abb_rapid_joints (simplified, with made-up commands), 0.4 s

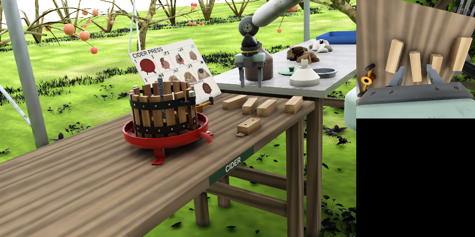R joints 51 65 56 91 119 -59 -82, 588 -155 100, -1 0 -100, -96 -27 0, 58. Torso joints 559. Base. Camera -138 1097 445, 64 -71 -30, -76 -64 -10
MoveAbsJ [51.2,64.6,55.9,91.3,119.4,-59.2,-81.9], v10, fine, tool0;
g_MoveTo 58.5;
Set_torso [558.7];
Set_base [0.0,0.0,0.0];

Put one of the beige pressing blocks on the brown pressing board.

MoveAbsJ [51.4,64.8,55.9,91.0,119.2,-59.0,-82.6], v10, fine, tool0;
Set_base [0.0,-0.1,0.0];
